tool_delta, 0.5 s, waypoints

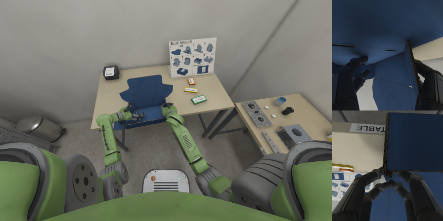R 4 682 470, -16 60 79, -97 5 -24, 8, tips 18 -10 148, 18 14 148, -18 9 148, -18 0 142. L -207 722 464, 57 53 63, -68 -13 72, 86, tips 18 50 147, 18 -52 146, -18 -50 147, -18 50 147. Base. Head 0 57. Camera 1559, 0 84 54, 100 0 0

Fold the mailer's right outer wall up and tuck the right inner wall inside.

R502500502500501500493t500522488i500470484m500471482r500515492 L508497504499501502499t500500500i500501501m500499500r500501499 B500500500
